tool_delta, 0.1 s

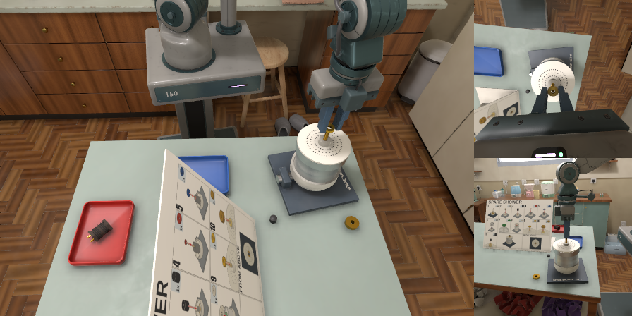R 189 435 416, 0 100 -1, 98 0 22, 21. Base. Camera 627, 1 80 61, 100 -1 0

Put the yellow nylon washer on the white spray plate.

R500500505500500500496 B500500500
